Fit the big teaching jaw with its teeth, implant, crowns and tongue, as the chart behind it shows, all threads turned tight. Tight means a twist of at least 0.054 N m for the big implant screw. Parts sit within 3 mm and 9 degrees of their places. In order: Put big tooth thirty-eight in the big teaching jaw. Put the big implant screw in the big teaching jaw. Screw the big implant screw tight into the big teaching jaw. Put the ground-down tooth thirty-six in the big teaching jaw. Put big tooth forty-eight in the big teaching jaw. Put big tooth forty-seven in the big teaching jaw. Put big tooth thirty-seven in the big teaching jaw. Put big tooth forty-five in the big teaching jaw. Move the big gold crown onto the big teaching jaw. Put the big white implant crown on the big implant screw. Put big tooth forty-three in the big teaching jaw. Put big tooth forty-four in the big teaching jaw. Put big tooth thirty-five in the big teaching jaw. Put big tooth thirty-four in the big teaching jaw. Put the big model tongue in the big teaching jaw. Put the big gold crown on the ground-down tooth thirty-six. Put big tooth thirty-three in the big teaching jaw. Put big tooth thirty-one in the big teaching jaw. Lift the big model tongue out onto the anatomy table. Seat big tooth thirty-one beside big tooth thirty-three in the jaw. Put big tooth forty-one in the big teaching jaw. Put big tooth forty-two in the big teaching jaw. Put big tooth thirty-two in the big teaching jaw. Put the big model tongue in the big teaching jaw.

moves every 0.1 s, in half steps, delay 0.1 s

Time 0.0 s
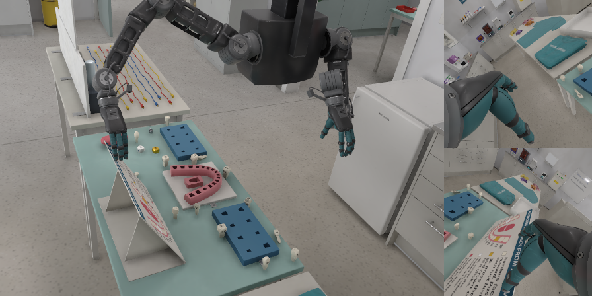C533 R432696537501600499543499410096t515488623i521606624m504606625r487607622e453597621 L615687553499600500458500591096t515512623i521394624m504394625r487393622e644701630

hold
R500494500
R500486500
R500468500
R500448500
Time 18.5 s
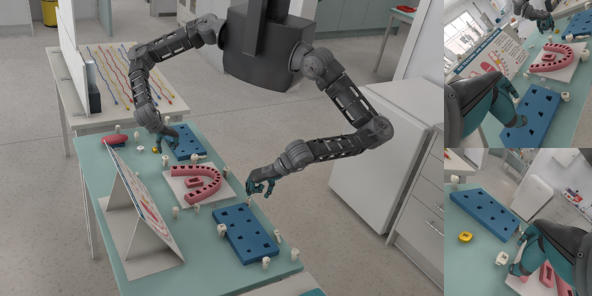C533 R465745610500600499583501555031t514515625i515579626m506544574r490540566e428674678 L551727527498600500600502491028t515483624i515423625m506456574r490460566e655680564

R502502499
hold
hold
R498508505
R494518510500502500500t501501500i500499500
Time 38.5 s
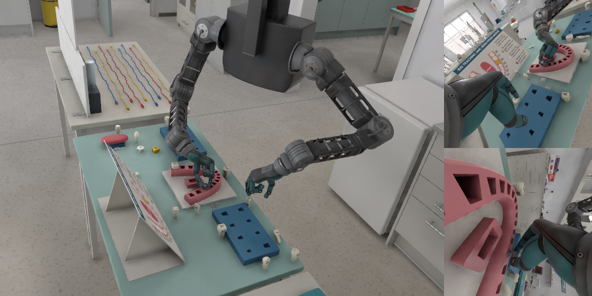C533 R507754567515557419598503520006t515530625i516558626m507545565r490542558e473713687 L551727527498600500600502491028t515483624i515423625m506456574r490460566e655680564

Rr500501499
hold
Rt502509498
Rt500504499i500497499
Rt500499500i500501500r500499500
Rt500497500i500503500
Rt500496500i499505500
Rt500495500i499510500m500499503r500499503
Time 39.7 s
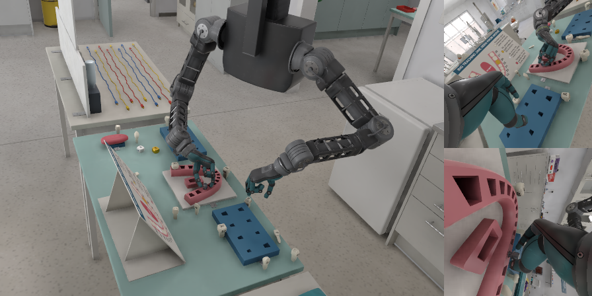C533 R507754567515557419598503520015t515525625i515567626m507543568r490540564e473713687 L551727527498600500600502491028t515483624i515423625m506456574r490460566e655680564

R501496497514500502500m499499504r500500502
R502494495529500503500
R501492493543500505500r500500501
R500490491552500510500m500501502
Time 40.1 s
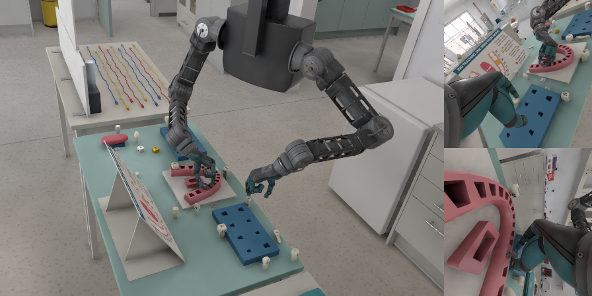C533 R508754567514569429598502521014t515526625i515568626m506542572r490540565e472712684 L551727527498600500600502491028t515483624i515423625m506456574r490460566e655680564

R500492491555500511500t500501499
R502492490556502510500
R502494490556502510500m500501501
R502496490554500509500e494472404
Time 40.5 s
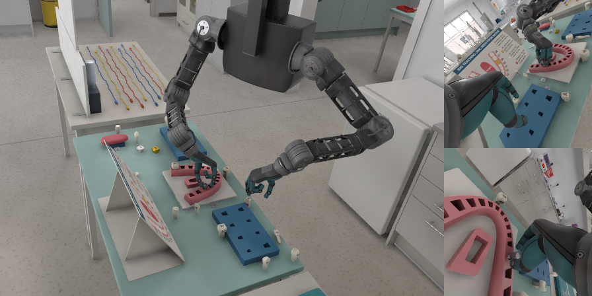C533 R508753567508592461598500521014t515527624i515568626m506543573r490540566e468710667 L551727527498600500600502491028t515483624i515423625m506456574r490460566e655679564

R502500490554500509500e491464406
R501500493544500507500e497468423
R500500496530500505500
R502500499515500504500
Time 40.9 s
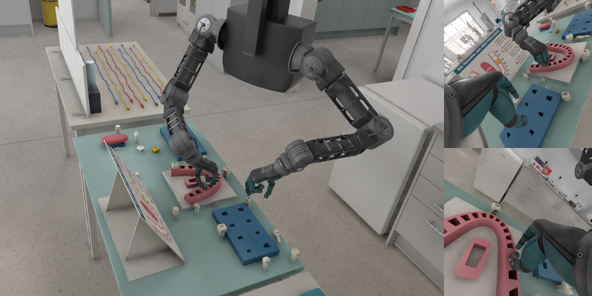C533 R508753566502600495598499521014t515527624i515568626m506543574r490540566e467703648 L551727526498600500600502491028t515483624i515423625m506456574r490460566e655680564

hold
R500500500
hold
Rt500501500i500496499
Rt500504501i501493500
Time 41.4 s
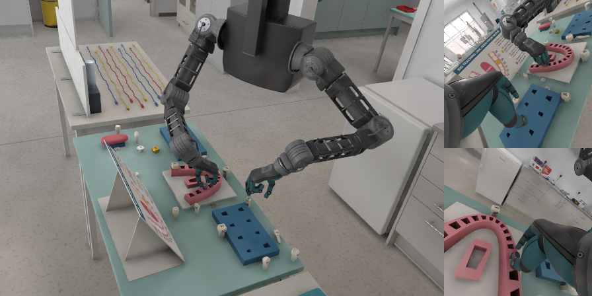C533 R508753566501600499598499521014t515527624i515567626m506543574r490540566e468702645 L551727527498600500600502491028t515483624i515423625m506456574r490460566e655679564

hold
R500500500502500499500t500499500i500495500
Ri500494500
Ri500494500
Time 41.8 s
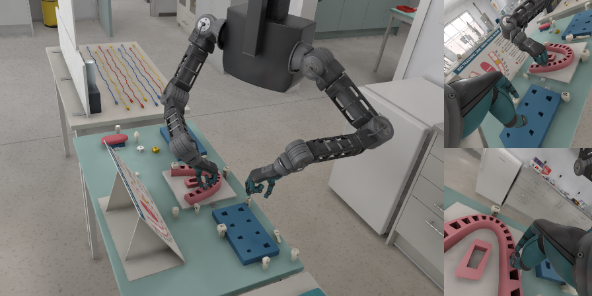C533 R508753566501600500598499521009t515527625i516560626m506543574r490540566e468702645 L551727527498600500600502491028t515483624i515423625m506456574r490460566e655680564

Ri501494500
Rt500502500i501494499
Rt500506499i501494498m500500499r500500499
Rt501511498i502491496m500500497r500500497
Rt501510498
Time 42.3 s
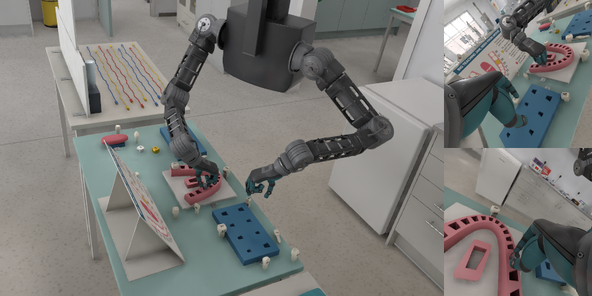C533 R508753566501600500598499521007t515527624i516555626m506544574r490540565e468702645 L551727527498600500600502491028t515483624i515423625m506456574r490460566e655680564

Rt501510498i502490497m500500497r500500497
Rm500500497r500500497
Rm500500497
Ri501490496m500500497r500500497
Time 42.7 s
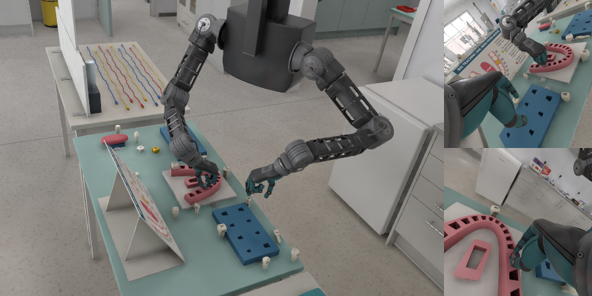C533 R508753566501600500598499521006t515528624i517555626m506544569r490540561e468702645 L551727527498600500600502491028t515483624i515423625m506456574r490460566e655680564

hold
Rm500500497r500501497
hold
Ri501490497m500500497r500501498
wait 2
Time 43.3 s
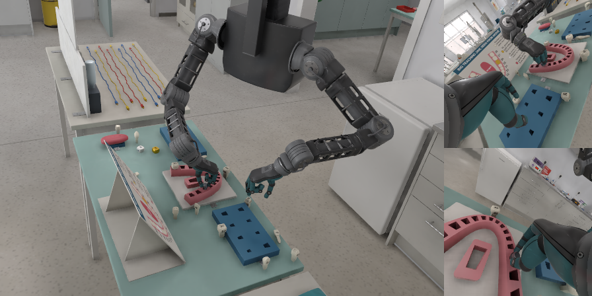C533 R508753566501600500598499521006t515528624i516555626m506544564r490541557e468702645 L551727527498600500600502491028t515483624i515423625m506456574r490460566e655680564

Rm500501498r500501499
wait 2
Rt501507499i501493498m500500501r500499501
Rt500498500i500503500m500499503r500499502
Rt499495500i501505500r500499503
R500502500t495496500i504503500m500500503
Rt491500500i509500500m500500502r500500502
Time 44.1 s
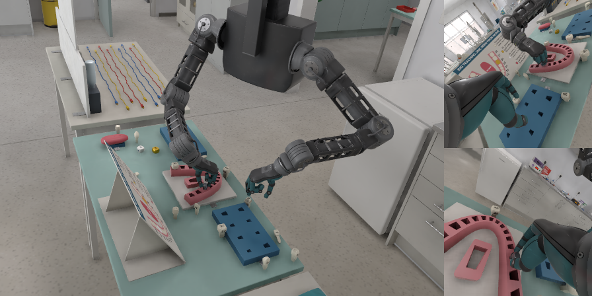C533 R508753566501600500598499521011t514525625i517558626m506544565r490541558e468702645 L551727527498600500600502491028t515483624i515423625m506456574r490460566e655680564

Rt489505500i511495500m500500502r500500502
Rt491507500i509494500m500500502
Rt497507500i502493499
Rt504509499i496491498r500500501
